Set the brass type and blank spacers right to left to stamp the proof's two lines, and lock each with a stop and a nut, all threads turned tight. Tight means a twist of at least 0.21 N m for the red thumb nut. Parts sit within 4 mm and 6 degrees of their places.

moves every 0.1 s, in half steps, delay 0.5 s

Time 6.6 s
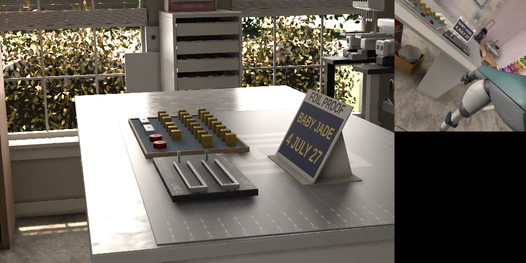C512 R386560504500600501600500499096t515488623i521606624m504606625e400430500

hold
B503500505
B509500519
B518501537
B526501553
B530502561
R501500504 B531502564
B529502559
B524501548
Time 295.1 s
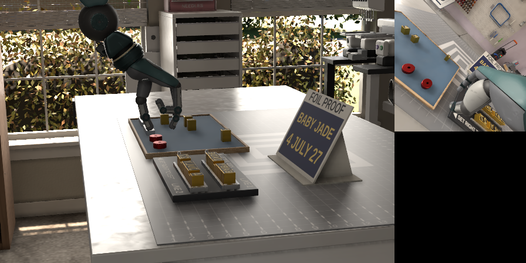C512 R477563586500600500598500519018t515524624i515569626m507544574e428425569

B550500500
B542500500
B533500500
B522500500
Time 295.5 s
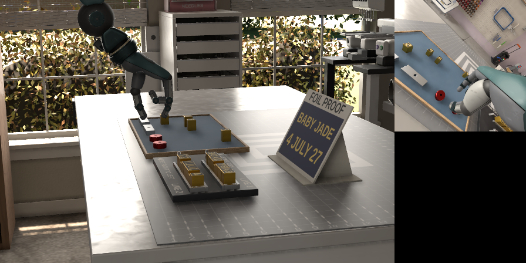C512 R471563614500600500598500519018t515524624i515569626m507544574e423425597

B511500501
hold
hold
hold
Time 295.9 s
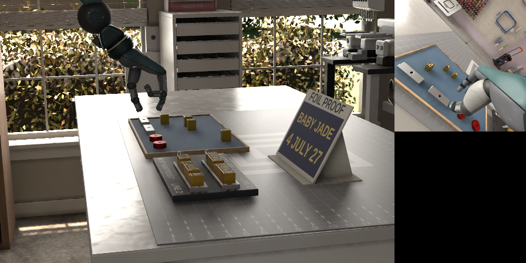C512 R468563629500600500598500519018t515524624i515569626m507544574e419425615

hold
hold
hold
R499502498
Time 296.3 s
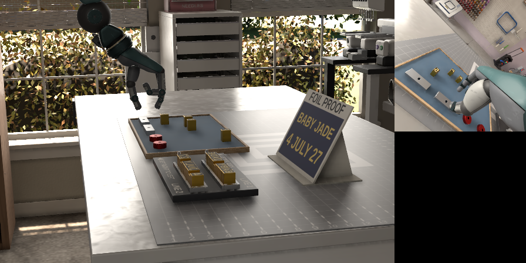C512 R468563631500600500598500519018t515524624i515569626m507544574e418425618

R500520500
R501538502
R501550502
R500552500t501501500i500498500
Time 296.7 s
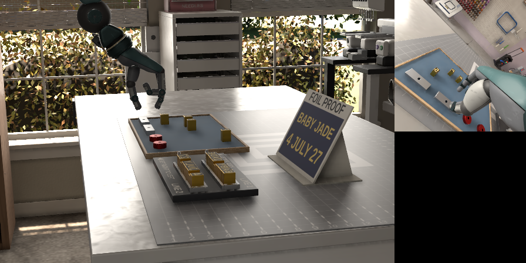C512 R468563632500600500598500519018t515524624i515569626m507544574e418425618

R499540498t500505499i500494499m500500499
R500522500500500500500t500505500i500494500m499500500
R500510500i500495500
R500506500t500503500i500496500
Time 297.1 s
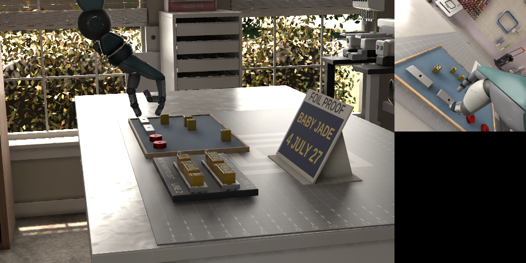C512 R468570632500600500598500519018t515524624i515569626m507544574e420432619

Rt500504500i500494500
Rt500504500i500499500
Rt500501500i500497499
Rt500506498i501492497m500500498
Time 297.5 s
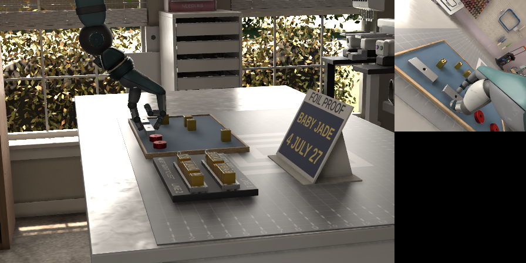C512 R468576632500600500598500519010t515529624i516563626m506544574e422437619

Rt501510497i502487496m501500497
Rt501512496i502487496
R500498500t501513496i502487496m500500497
R500486500m500500497
R500470500m500500497
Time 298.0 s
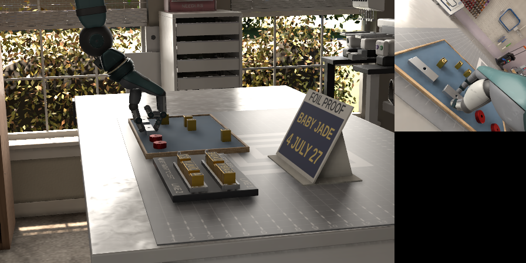C512 R468577632500600500598500519008t515530624i515561625m506544573e422438619

R505450502m500500497
R517438504
R549450509m500500497
R575470515
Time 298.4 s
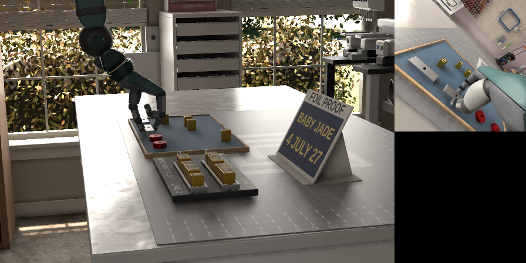C512 R468575632500600500598500519007t515531624i516560625m506544570e421437619

R580486518m500500497
R566496515
R535498507m500501497
hold
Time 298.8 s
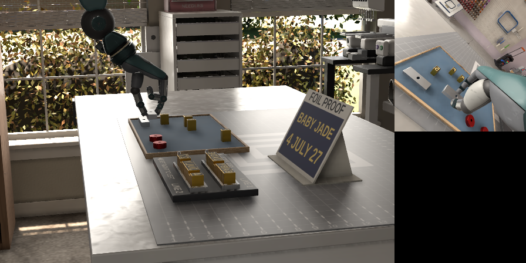C512 R475564633500600500598500519007t515531624i516560625m507544566e419428619

hold
hold
R500500500
B494500500
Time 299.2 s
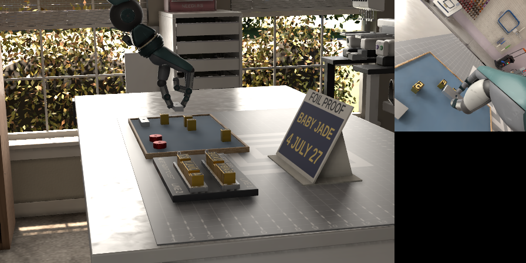C512 R486563636500600500598500519007t515531624i516560625m507545564e420431619

B484500500
B472500500
B461500500
B451500500
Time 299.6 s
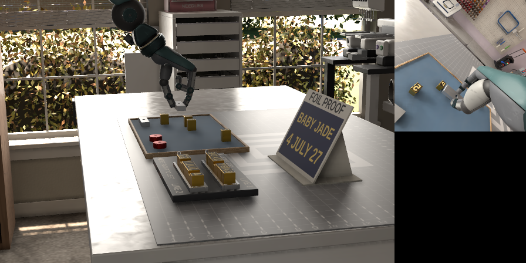C512 R486563636500600500598500519007t515531624i516560625m507545562e420431619

B444500500
B438500500
B435500500
B433500500
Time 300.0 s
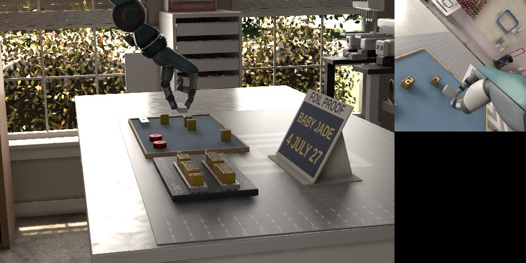C512 R489563622500600500598500519007t515531624i516560625m507545562e422432608

B435500501
B438500501
B443500500
B450500500
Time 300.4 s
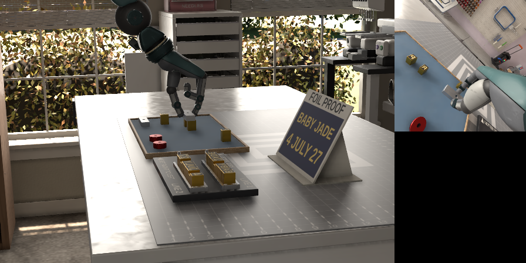C512 R493563600500600500598500519007t515531624i516560625m507545562e427432583

B459500500
B469500500
B480500500
R499500503
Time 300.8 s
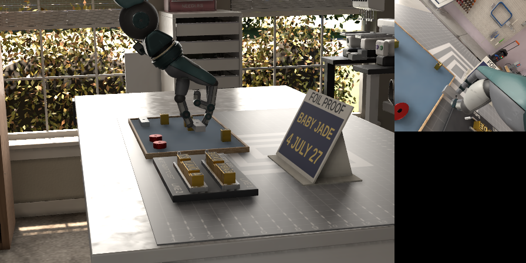C512 R499563570500600500598500519007t515531624i516560625m507545562e432432557

hold
hold
hold
hold
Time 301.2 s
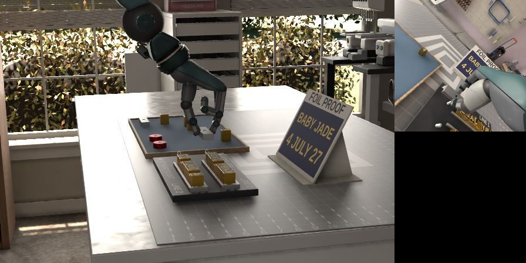C512 R501563559500600500598500519007t515531624i516560625m507545562e435432543

R501504497
R503510501500502500500
R503520501
R504524499502502499500
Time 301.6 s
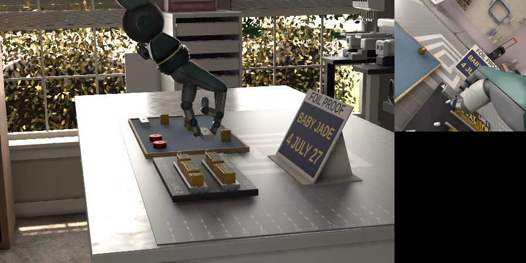C512 R501563560500600500598500519007t515531624i516560625m507545562e435432543

R502520499
R502510499
R499504498
R499504496
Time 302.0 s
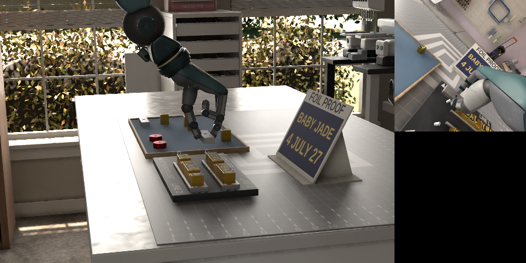C512 R501567559500600500598500519007t515531624i516560625m507545562e436434543

R501504497500500500500
R502506499
R500508500
R500510500
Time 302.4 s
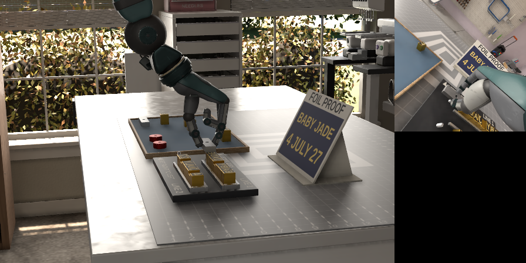C512 R502569559500600501598500518007t515531624i516560625m507545562e436437543

R500512500
R500514500
R500512500
R500510500
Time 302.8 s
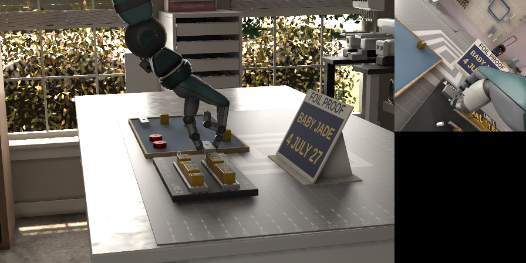C512 R502571559500600501598500518007t515531624i516560625m507545562e436438542

R500508500
R500508500
hold
hold
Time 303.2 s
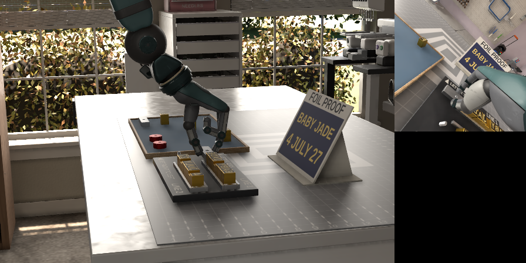C512 R502573559500600501598500518007t515530624i516560625m507545562e437441543

hold
R500502500t501510498i502490497
Rt500503499i500497499
Rt500499500i500501500
